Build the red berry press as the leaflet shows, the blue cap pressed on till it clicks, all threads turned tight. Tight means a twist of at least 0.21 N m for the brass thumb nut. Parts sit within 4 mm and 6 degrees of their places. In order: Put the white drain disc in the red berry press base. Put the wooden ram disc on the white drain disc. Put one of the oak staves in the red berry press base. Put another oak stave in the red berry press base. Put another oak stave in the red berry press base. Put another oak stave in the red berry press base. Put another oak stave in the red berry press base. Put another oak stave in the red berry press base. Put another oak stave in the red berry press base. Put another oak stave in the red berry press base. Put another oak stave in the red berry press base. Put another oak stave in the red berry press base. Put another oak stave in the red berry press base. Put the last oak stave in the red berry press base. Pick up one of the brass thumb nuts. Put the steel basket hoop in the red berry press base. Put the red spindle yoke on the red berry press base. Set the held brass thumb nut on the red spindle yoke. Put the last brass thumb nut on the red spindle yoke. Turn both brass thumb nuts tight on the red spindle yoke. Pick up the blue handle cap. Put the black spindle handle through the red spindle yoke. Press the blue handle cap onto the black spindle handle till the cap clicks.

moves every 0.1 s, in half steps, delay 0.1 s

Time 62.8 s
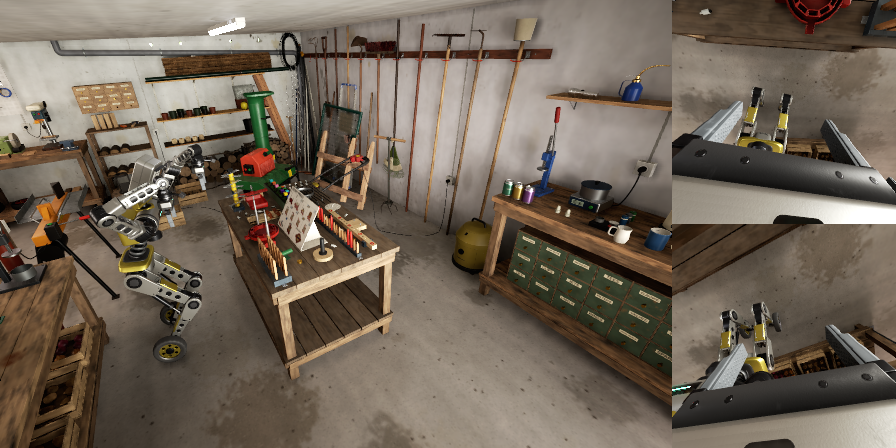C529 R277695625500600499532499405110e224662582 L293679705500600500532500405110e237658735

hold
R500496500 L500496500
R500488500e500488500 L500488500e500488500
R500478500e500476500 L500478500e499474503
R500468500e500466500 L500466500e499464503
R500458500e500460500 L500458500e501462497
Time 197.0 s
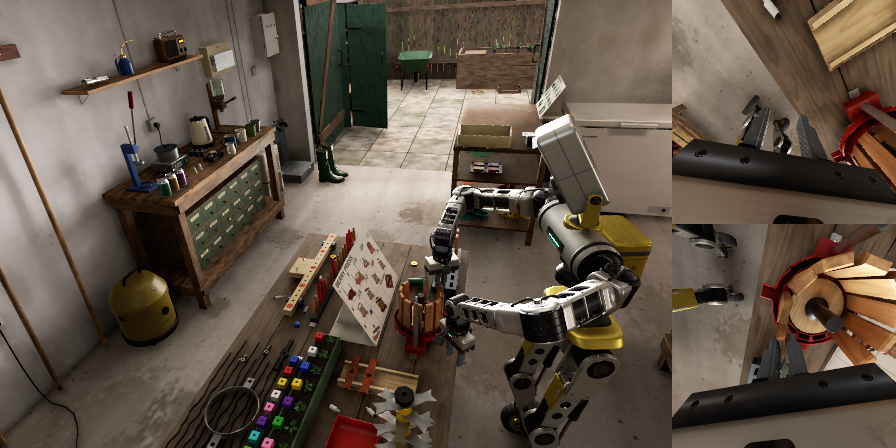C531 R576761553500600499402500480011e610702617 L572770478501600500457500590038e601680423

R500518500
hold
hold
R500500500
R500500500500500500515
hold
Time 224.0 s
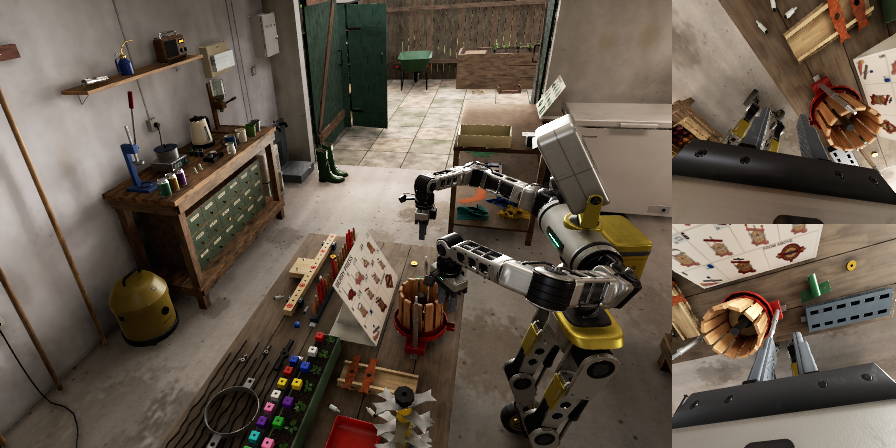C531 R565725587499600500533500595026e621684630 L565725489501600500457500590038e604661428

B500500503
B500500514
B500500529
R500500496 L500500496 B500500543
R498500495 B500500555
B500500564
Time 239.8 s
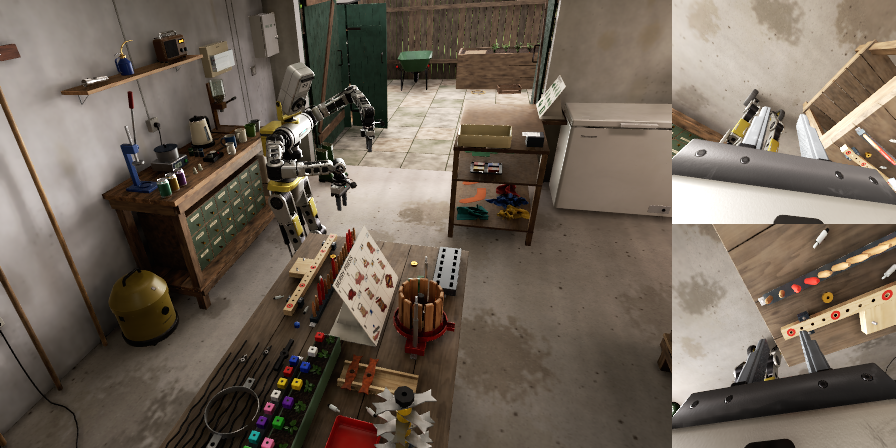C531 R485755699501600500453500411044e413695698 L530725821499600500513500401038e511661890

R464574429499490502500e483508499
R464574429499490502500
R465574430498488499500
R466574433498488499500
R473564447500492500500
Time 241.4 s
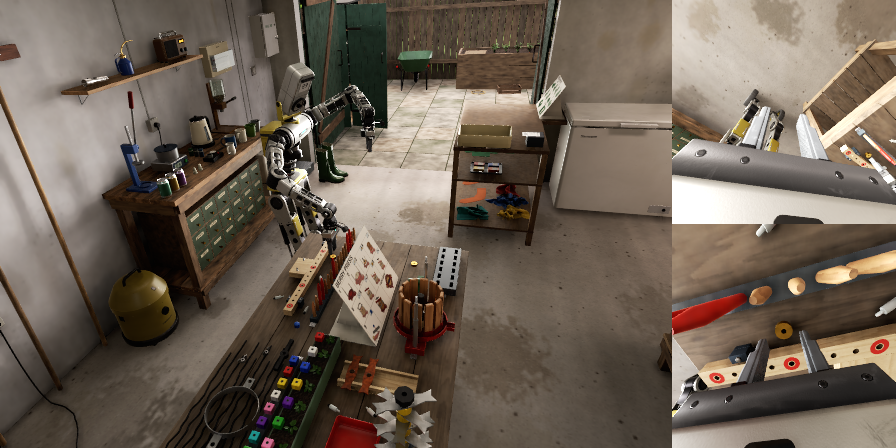C531 R472798674500600500467500406044e416708701 L530725821499600500513500401038e511661890

R499548502
R500524500
R500508500
hold
R500500500
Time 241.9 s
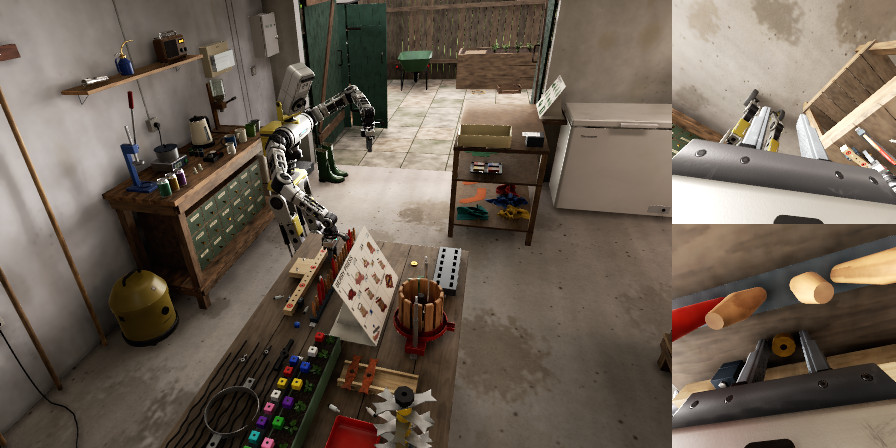C531 R472806674500600500467500406044e419712702 L530725821499600500513500401038e511661890

R500500500500500500460
R500498500500500500460
R500498500500500500470
hold
R500496500
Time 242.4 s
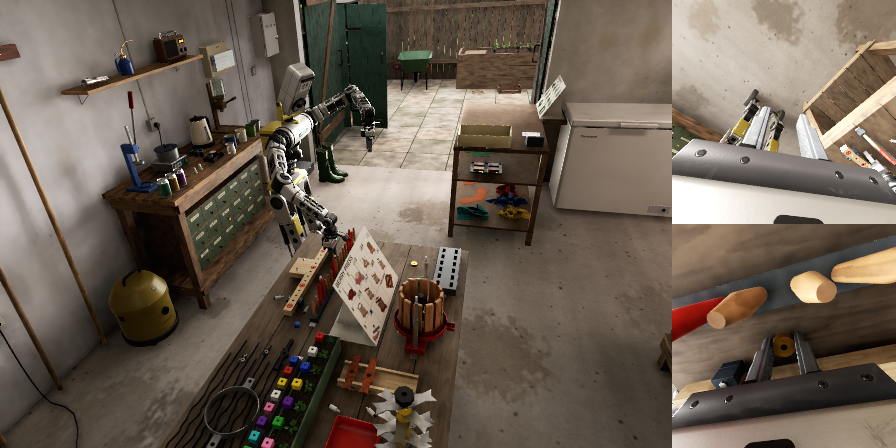C531 R472806674500600500467500406029e419712702 L530725821499600500513500401038e511661890

R500470500e491478491
R500440500e482462486
R499418506500502500500
R503414519500506500500
R509436550502516501500
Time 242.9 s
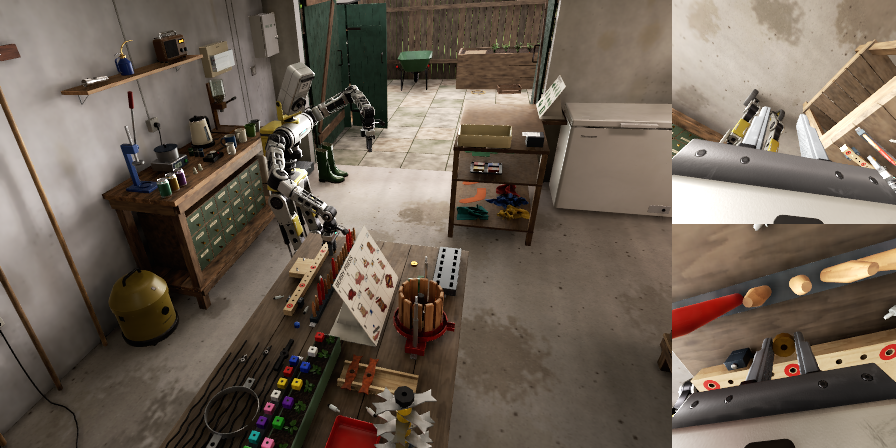C531 R472795675500600500466500406029e414705700 L530725821499600500513500401038e511661890

R514462581502526501500
R516476597500532500500
R518476598500532500500
R521476597502532501500
R528478595502532501500
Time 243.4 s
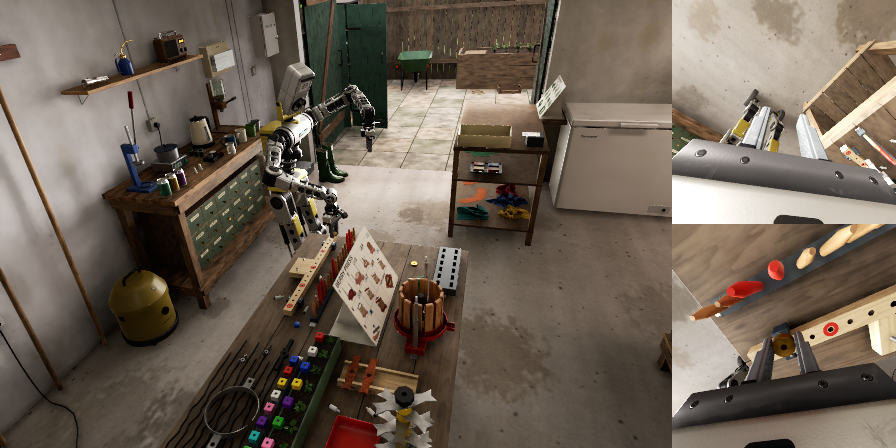C531 R476784695500600499446499416029e410701699 L530725821499600500513500401038e511661890

R535478594502534501500e538502504
R543476591500534500500e546500505
R549476587500532500500e557506510
R555478583500532500500e566504514
R558478581503532499500e568508519
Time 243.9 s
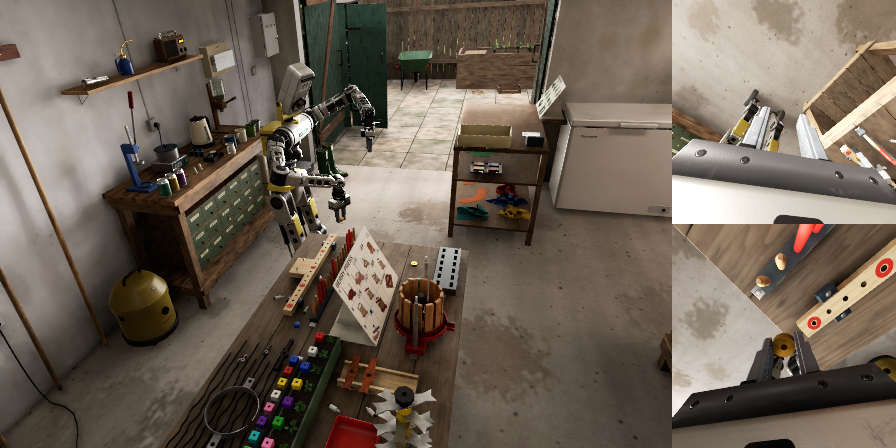C531 R486777719500600499424499435029e420702700 L530725821499600500513500401038e511661890

R558476576503532499500e568510524
R548480565500526500500e560504522
R537486549500520500500
R519492526
R508496508501504498500
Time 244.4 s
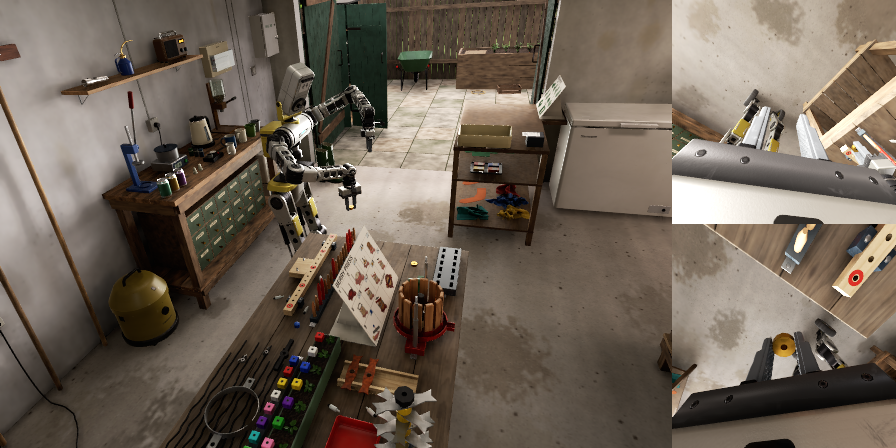C531 R499772738500600500410500457029e437703706 L530725821499600500513500401038e511661890

R500500500
R500500500500500500500
hold
R500500500 B500500498
B500500493
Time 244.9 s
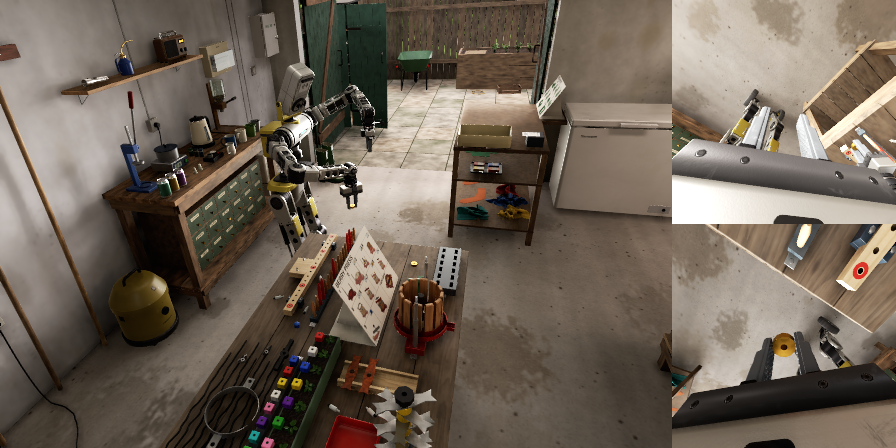C531 R500772739500600500409500458029e437703706 L530725821499600500513500401038e511661890

B500500487
B500500482
B500500477
R499500497 B500500472
B500500467
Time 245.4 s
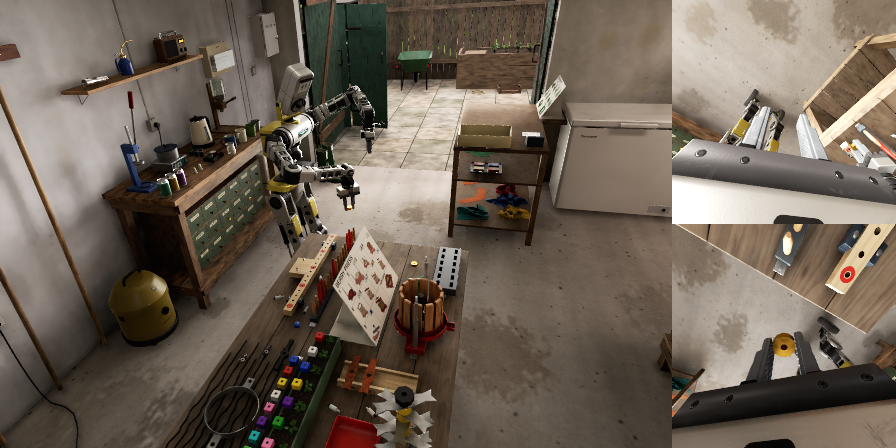C531 R495772734500600500407500463029e431703705 L529725815499600500508500400038e514661885

L499500497 B500500462
B500500457
B500500452
B500500448
B500500444
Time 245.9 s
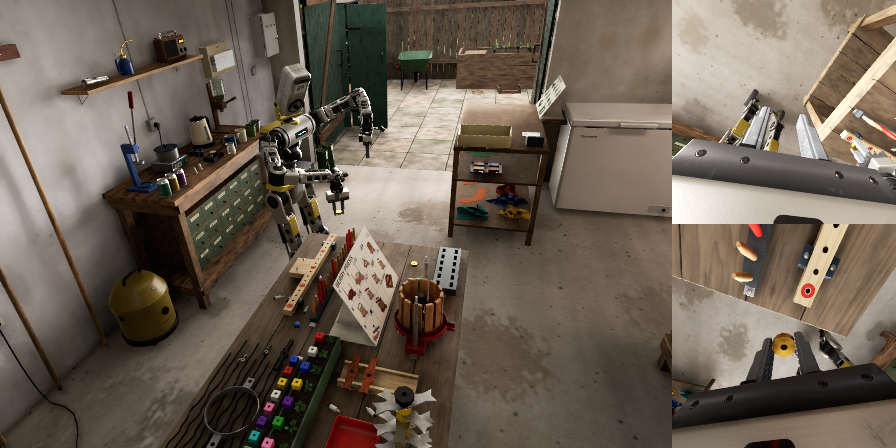C531 R478772722500600500402500479029e407703704 L525725795499600500491500400038e523661864

B500500441
B500500437
R498500499 B500500433
B500500429
B500500426
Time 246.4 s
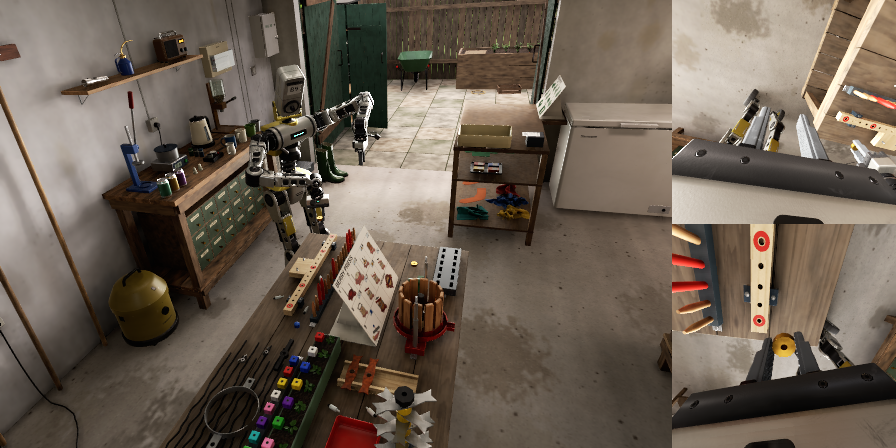C531 R454772711500600500400500500029e384703707 L516725773499600500471500404038e528661843

B500500424
B500500421
R499498502500502500500 L498500499 B500500419
B500500417
R500500500 B500500416
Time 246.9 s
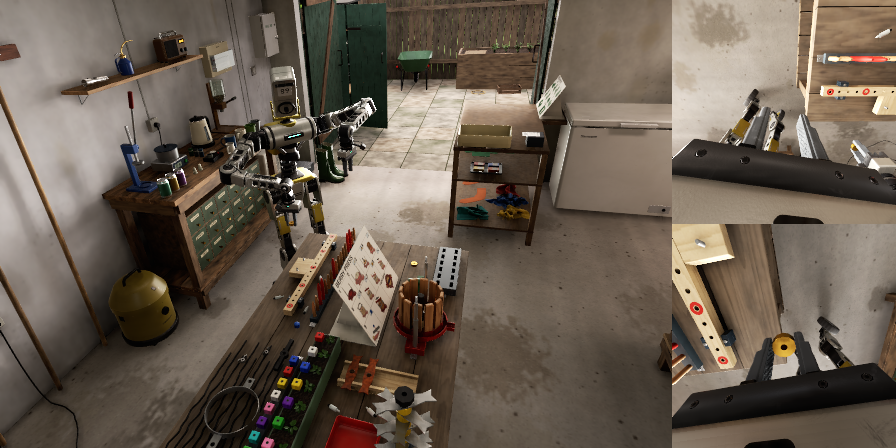C531 R415772704500600500405500532029e344703725 L493725743499600501442500418038e526661803

B500500414
R500500500 B500500413
B500500413
B500500413
B500500413
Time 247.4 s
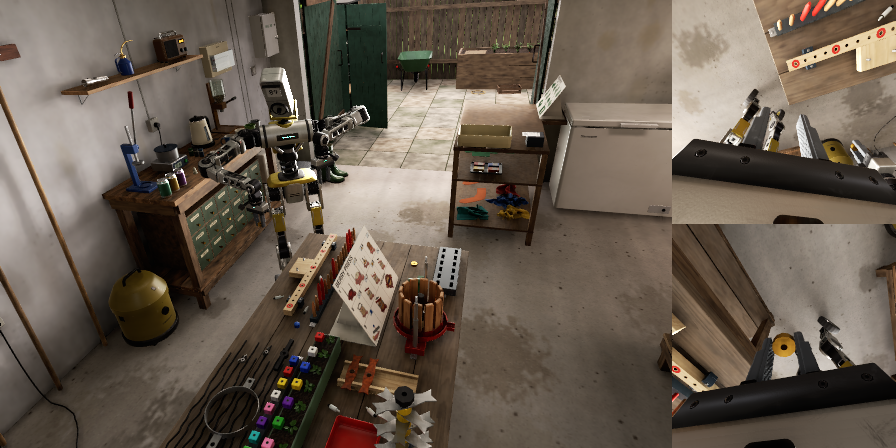C531 R375772710500600500420500560029e314703752 L461725722500600501419500441038e511661768

B500500412
B500500413
B500500414
B500500416
B500500417
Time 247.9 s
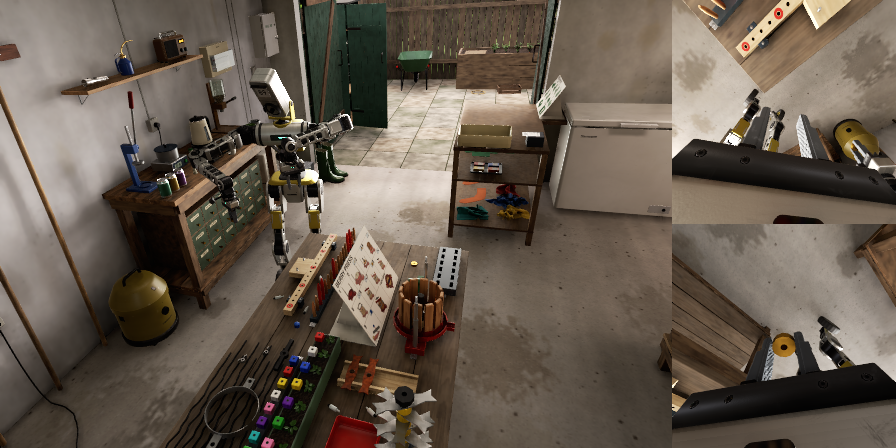C531 R339772728500600500444500583029e295703788 L425725712500600501405500470038e487661740

B500500419
B500500421
B500500424
B500500427
B500500430
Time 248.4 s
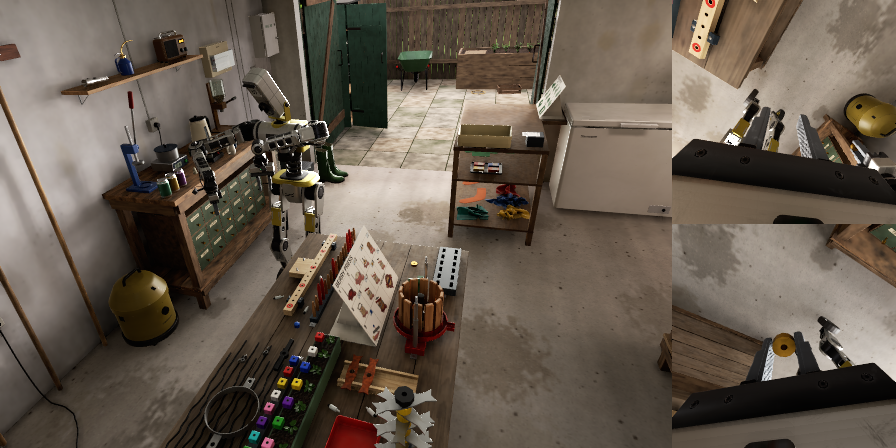C531 R313772754500600500470500596029e288703824 L390725714500600501400500499038e458661722

B500500432
B500500436
L501500498 B500500440
B500500444
R501500498 B500500448
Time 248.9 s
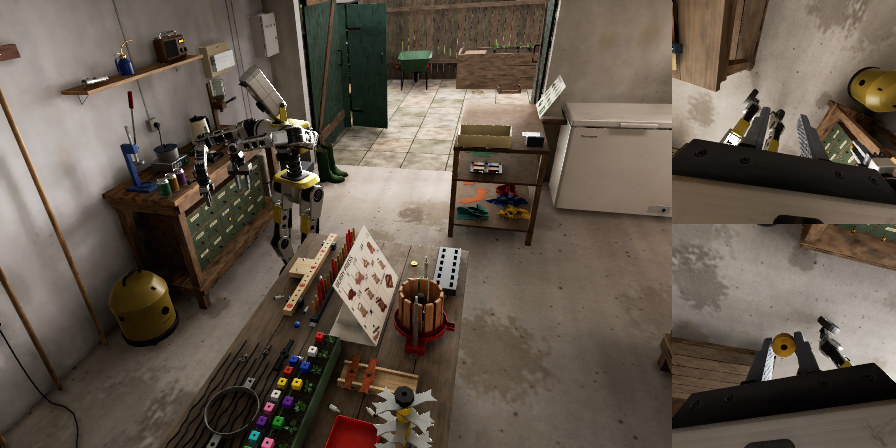C531 R299772778500600500492500600029e289703848 L366725722500600501402500521038e437661716

B500500453
B500500457
L502500501 B500500462
B500500467
B500500472
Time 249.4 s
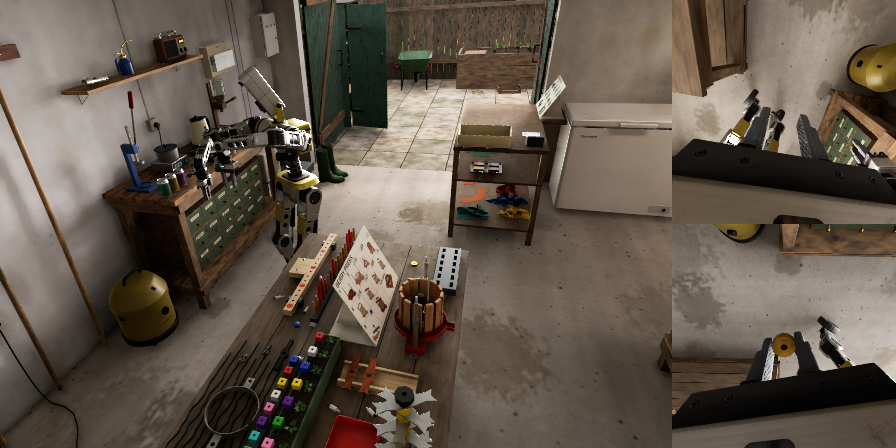C531 R291772800500600500511500599029e295703871 L347725732501600501408500538038e415661713

L501500498 B500500477
B500500482
R501498498500498500500 L501500498 B500500487
B500500492
hold
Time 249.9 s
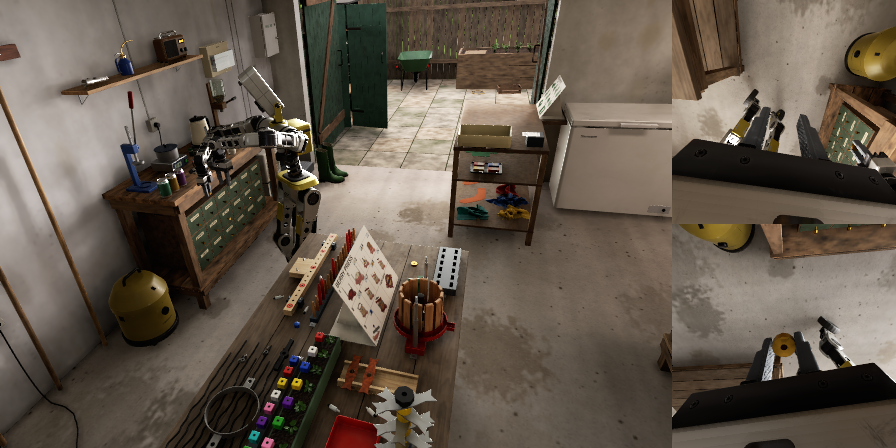C531 R290772808500600500517500599029e298703879 L340725737500600501411500545038e408661713

hold
hold
B502500500
B505500502
B510500505
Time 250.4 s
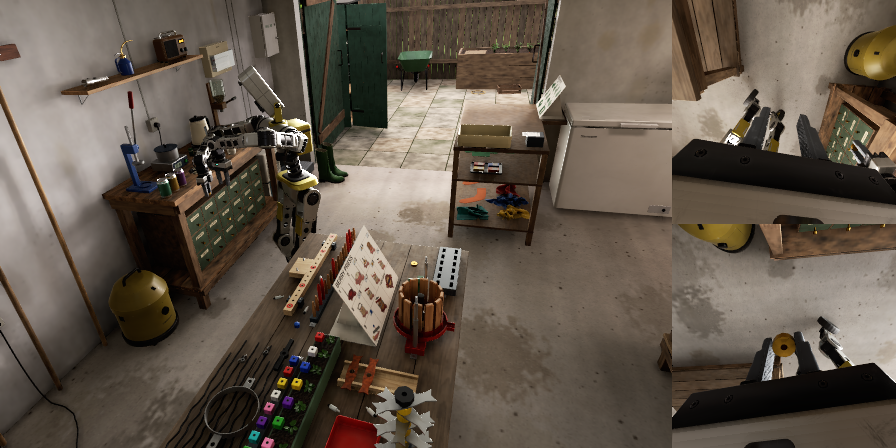C531 R289772808500600500517500599029e297703878 L340725737500600501411500545038e407661713

B515500509
B520500511
B525500514
B530501516
B534501519
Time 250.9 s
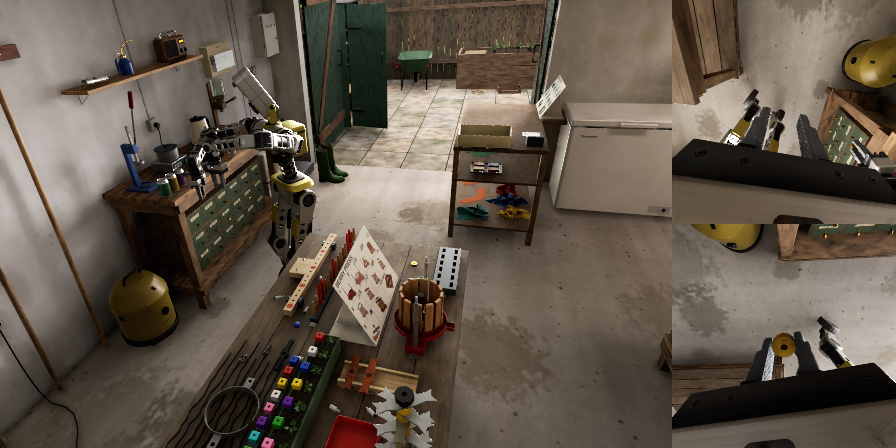C531 R281772796500600500512500599029e286703866 L335725727500600501409500541038e403661706

B538501521
B543501523
B547501525
B550501528
R501500498 L501500498 B554501530
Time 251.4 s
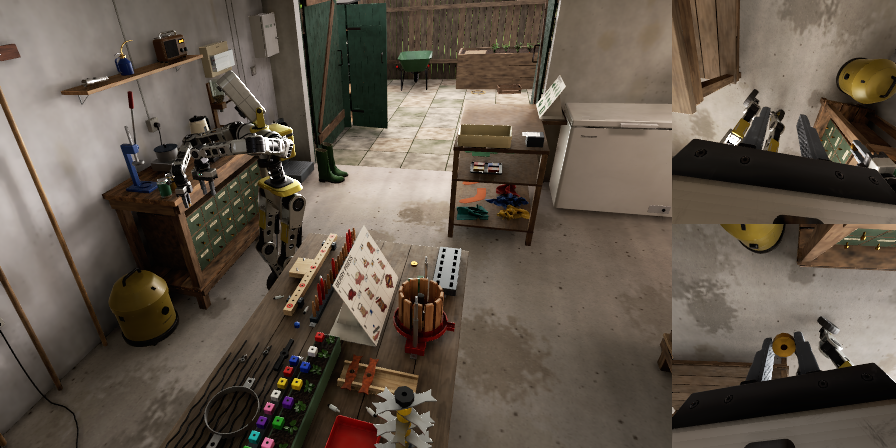C531 R266772769500600500503500600029e265703840 L326725706500600501405500533038e396661691

B557502532
B560502533
B563502535
B566502536
B569502538
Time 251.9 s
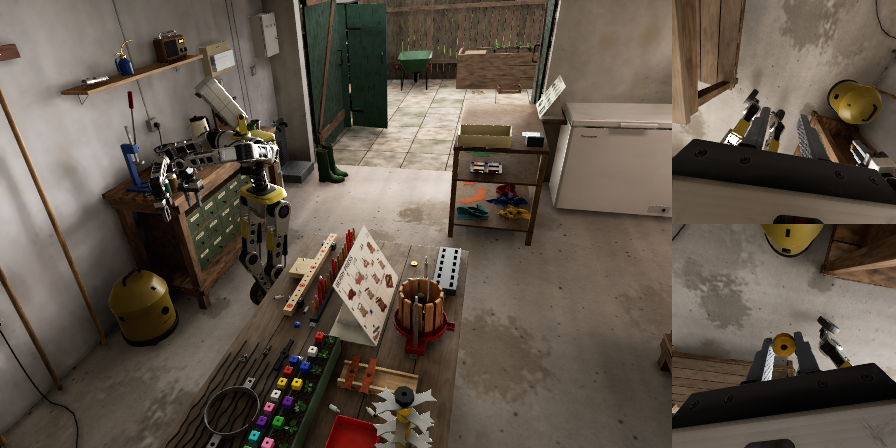C531 R251772735500600500492500600029e244703809 L317725678500600501402500522038e389661674

B571503539
B572503540
B573503540
B574502541
B576503542
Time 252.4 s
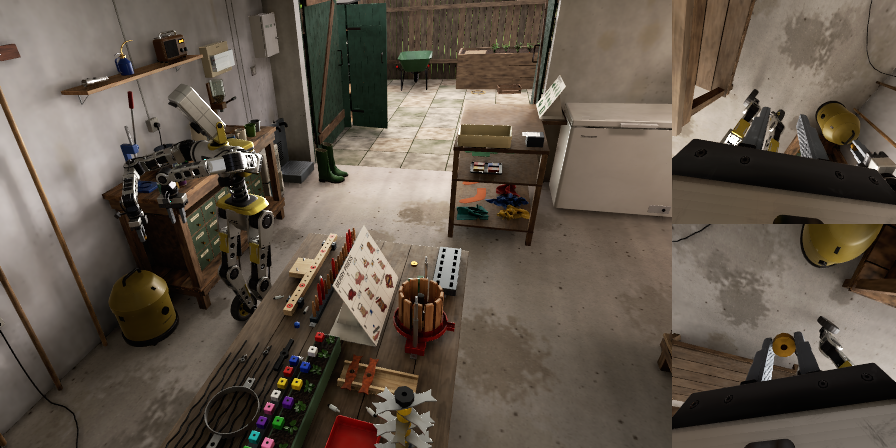C531 R237772687500600500478500597029e220703760 L311725641500600501400500507038e383661648

B576503542
R501500498 B576503542
B576503542
B576503541
B575503541
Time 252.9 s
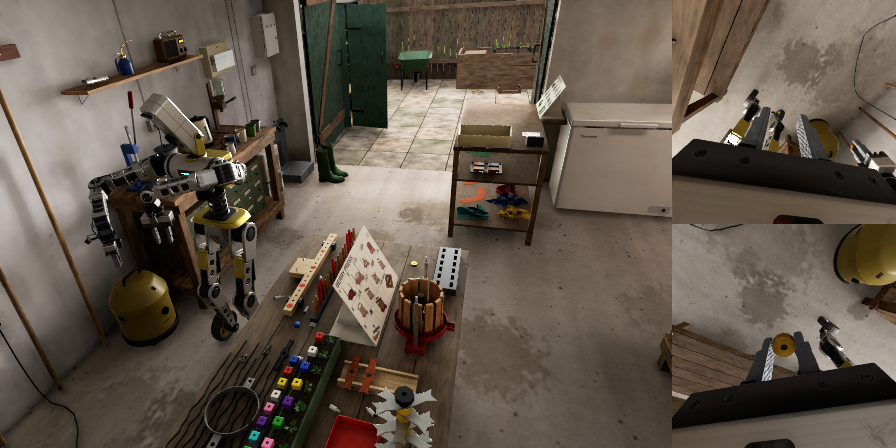C531 R229772630500600500461500592029e199703693 L310725597500600501401500490038e380661613

B573503541
L502500501 B572502540
B570502539
B569502537
B566502536
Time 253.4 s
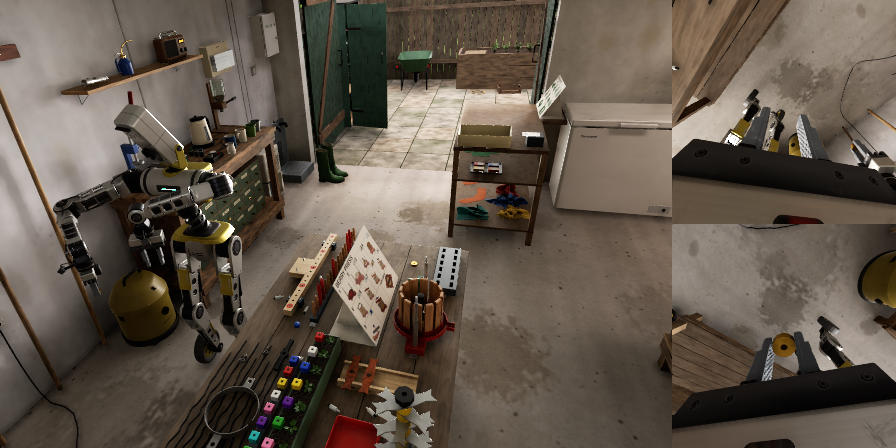C531 R231772580500600500448500585029e191703639 L316725560500600501403500475038e383661587

B564502535
B561502534
B558502532
B554502530
B550501528
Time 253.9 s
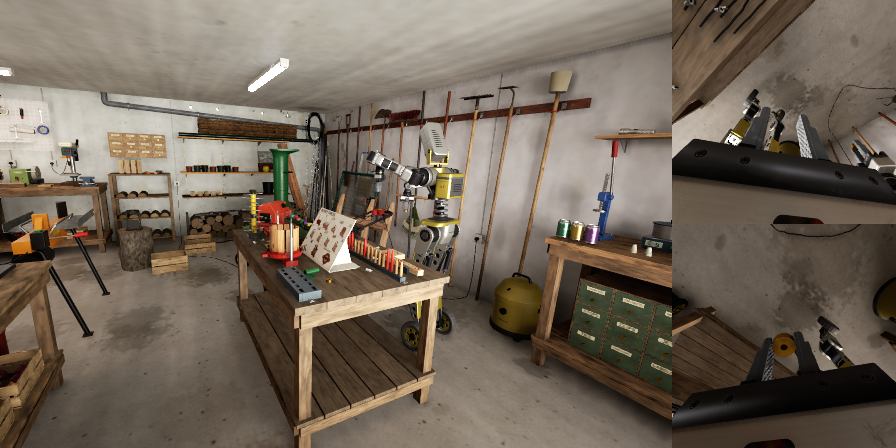C512 R651608907500600500599500489029e724539900 L583561852501600500540500592038e565497782

B547501526
B543501524
B539501521
B534501519
R504498499 L503500501 B530500516
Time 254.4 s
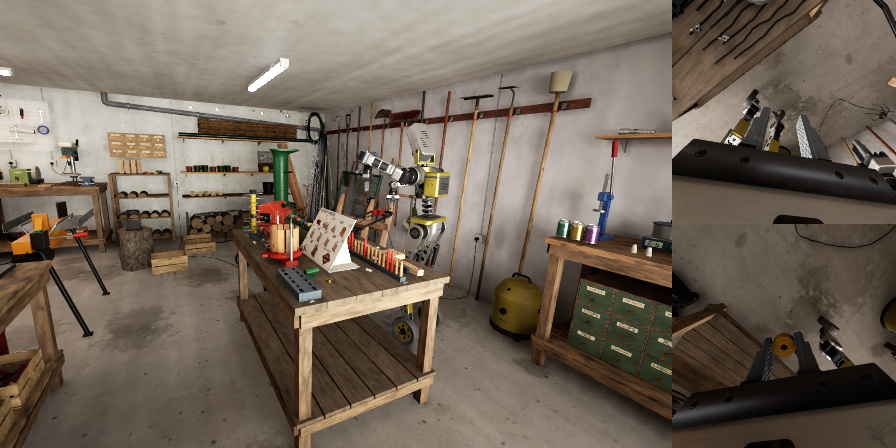C512 R622608923500600500600500499029e693539925 L560561861501600500531500595038e547497791

B525500514
B521500511
B516500509
R500500500 B511500506
B506500503
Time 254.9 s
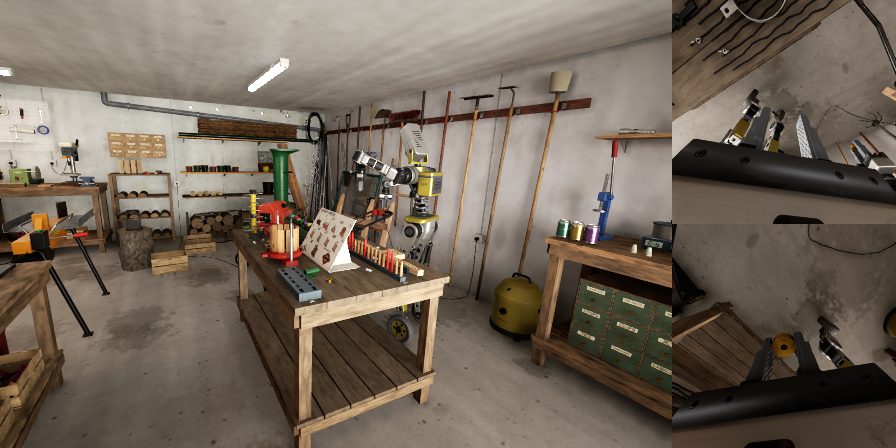C512 R611608928500600500600500503029e682539933 L551561865501600500527500596038e541497794

hold
hold
hold
hold
hold
L486522497500478500486
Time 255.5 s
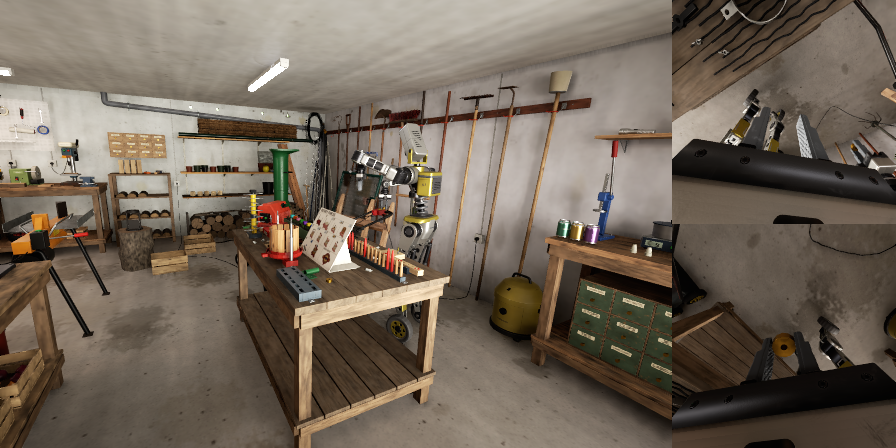C512 R610608928500600500600500503029e681539934 L550561865501600500527500596038e540497794

L469544492500456500500
L455560489500440500500
L451566488500432500500
L448572487500428500500
L448572487501428502500e492522496
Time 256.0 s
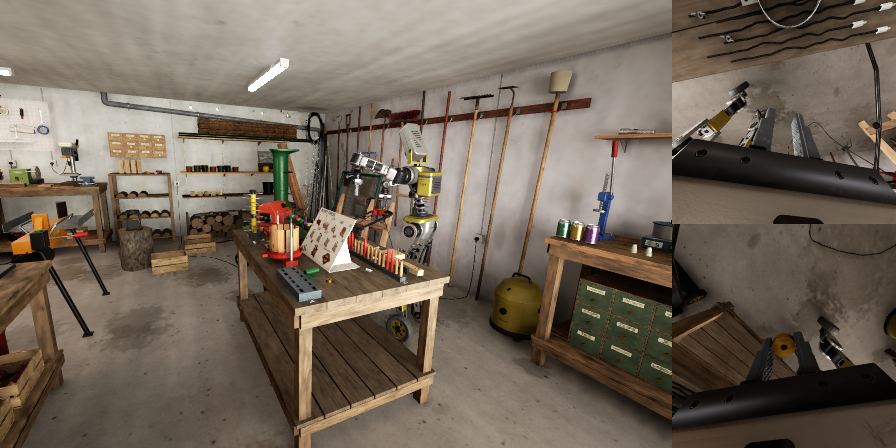C512 R610608928500600500600500503029e681539934 L541574863501600500480500598024e537504792

L448572487501428502500
L449570489500428500500
L449570489500428500500
L449570489501428502500
L448572487501428502500e492548501
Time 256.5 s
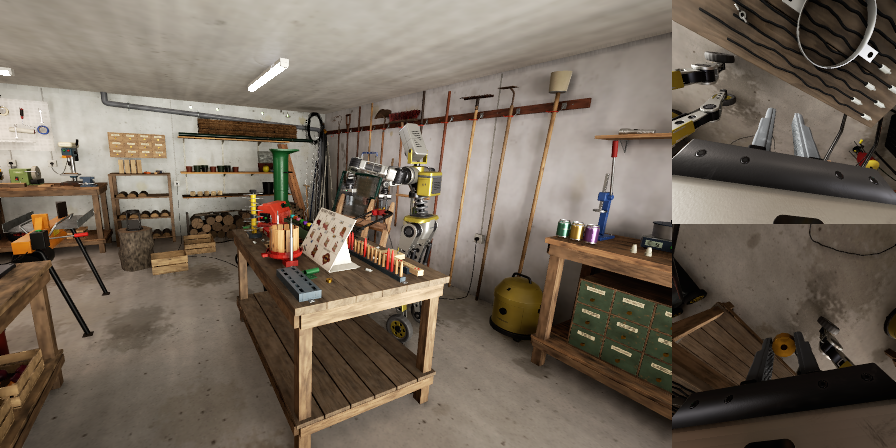C512 R610608928500600500600500503029e681539934 L527593859501600500423500564024e535512793

L448572487500426500500
L448572487500426500500
L449570489501428502500
L450570486501428502500
L453568488500432500500
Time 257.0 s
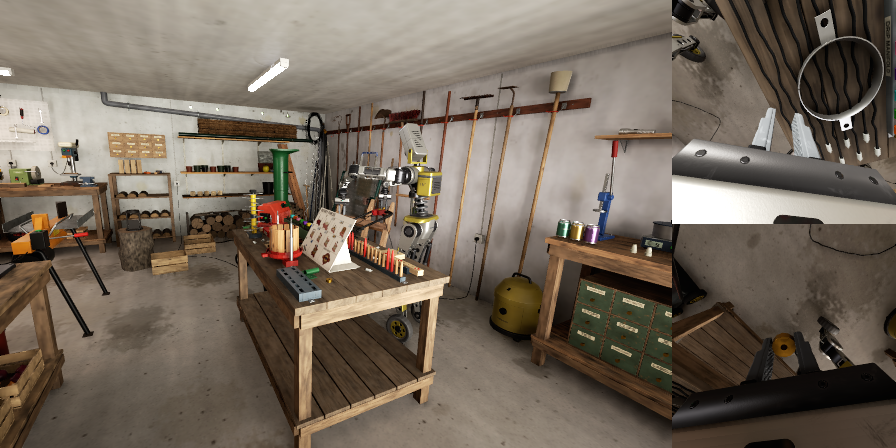C512 R610608929500600500600500503029e681539934 L513613856500600500400500501024e535525796

L462562490500446500500
L475552496501464502500
L489530498501482502500
hold
hold
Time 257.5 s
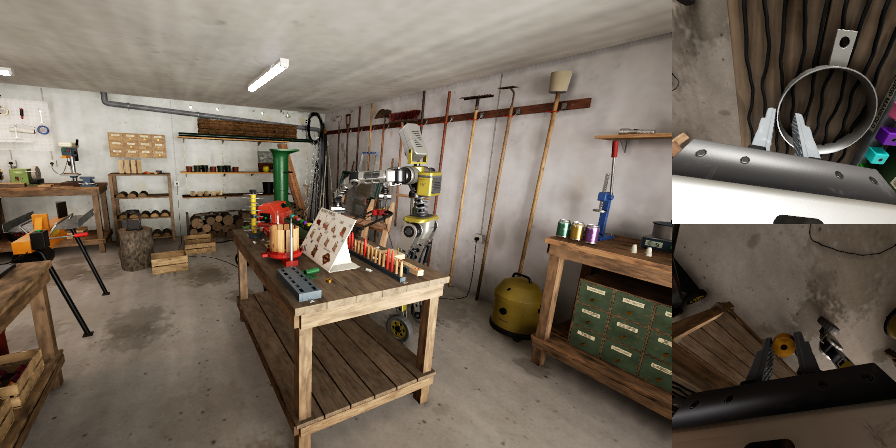C512 R610608928500600500600500503029e681539934 L506626854500600500406500465024e536533800

hold
hold
hold
L504518511
L507538519
L506550515
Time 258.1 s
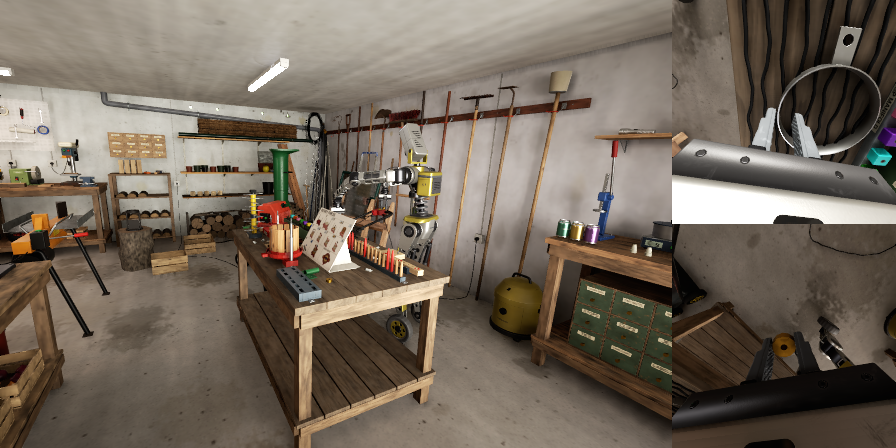C512 R610608928500600500600500503029e681539934 L507629856500600500406500466024e537536803

L500550506
L501544502
L500536500
L500520500
hold
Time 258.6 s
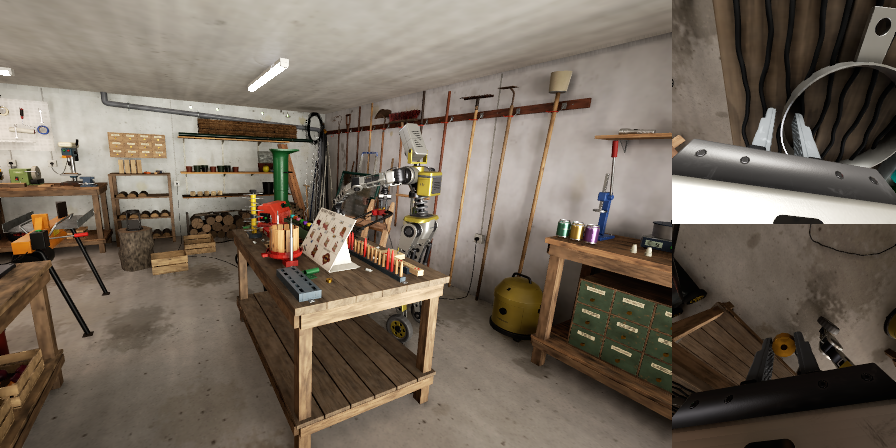C512 R610608929500600500600500503029e681539934 L507640857500600500406500466024e541545807

hold
hold
L500500500
hold
L500500500500500500476
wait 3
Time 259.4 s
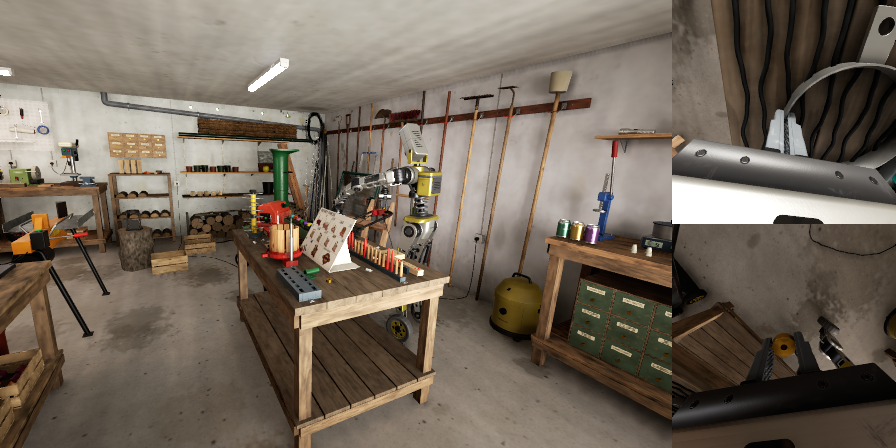C512 R610608928500600500600500503029e681539934 L507640857500600500406500466004e540545807

L500494500
L500480500
L500464500
L496448501
L498442501
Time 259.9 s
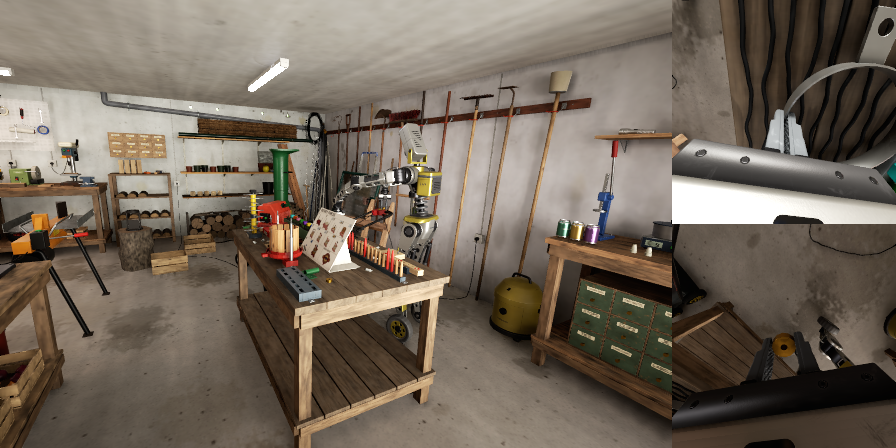C512 R610608928500600500600500503029e681539934 L507633857501600500406501466004e538540804

L498440501
L500450500
L497462499
L498476501
hold
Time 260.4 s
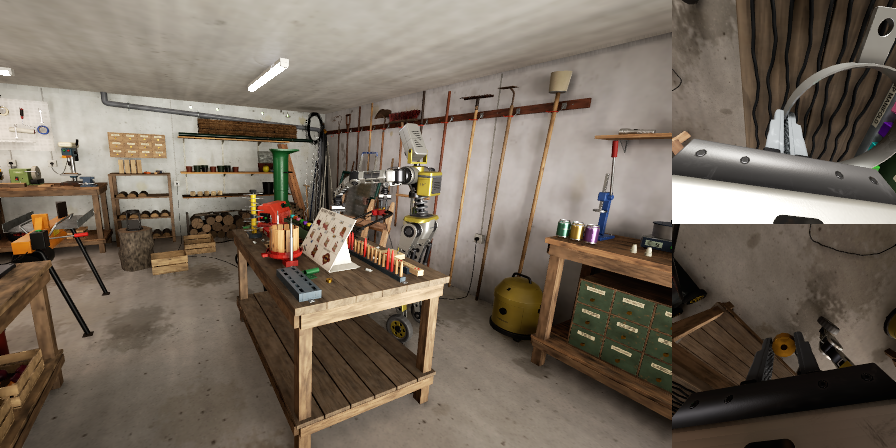C512 R610608929500600500600500503029e681539934 L507623857501600500406501466004e536533801

L500496500
hold
hold
R491468488 L500478500e497480499
R479436478 L500458500e496464495
R472412470 L498436501500500504500
